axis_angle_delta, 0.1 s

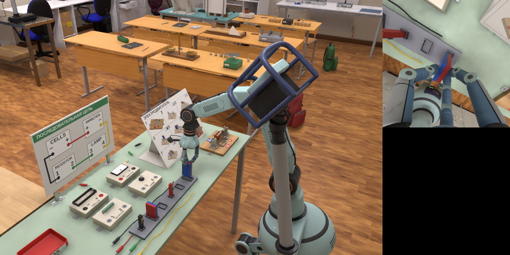R 412 54 107, -1 11 -99, -3 -99 -11, 9, tips 0 -24 146, 6 4 146, -4 4 146. Base. Camera -204 1185 1054, 40 -76 -51, -88 -47 1

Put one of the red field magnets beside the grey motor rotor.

position: 0.2 -1.4 3.8; rotation: -0.09 -0.10 0.99 3.8; gripper: 1.7; thumb: 0.0 2.1 -1.0; index: -2.6 -1.6 -2.2; middle: 2.5 -1.6 -2.2
